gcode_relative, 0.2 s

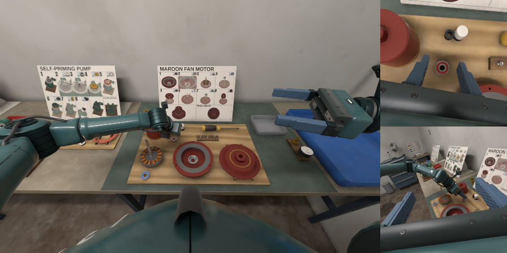R 362 -204 1159, 37 93 -9, 93 -37 -3, 110. L 548 85 867, 51 -10 -85, -20 -98 0, 52. Base. Head 0 45. Camera 111 0 1337, 71 0 -70, 0 -100 0

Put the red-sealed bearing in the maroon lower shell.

T2 G91 G1 X-0.6 Y-2.0 Z-22.4 A0.0 B0.1 C-0.3 S51.7
